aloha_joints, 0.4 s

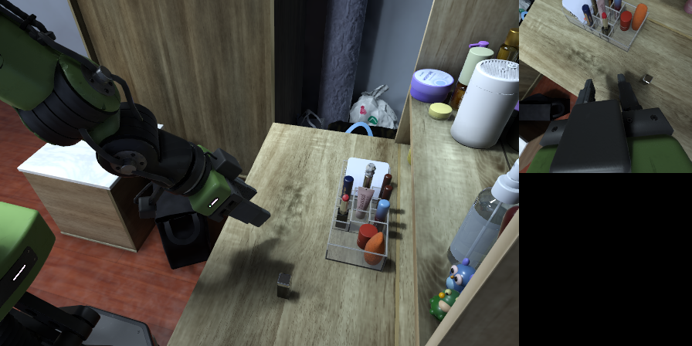R joints -28 36 -5 113 -12 -7 -12, 470 260 112, 49 40 -77, 64 -77 0, 44. Torso joints 117. Camera 602 -91 516, -24 70 -67, 96 29 -3
[-0.482, 0.620, -0.084, 1.967, -0.215, -0.119, -0.214, 0.46, 0.117]

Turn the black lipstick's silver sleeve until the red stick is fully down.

[-0.251, 0.944, -0.041, 1.555, -0.590, -0.157, -0.541, 0.46, 0.117]
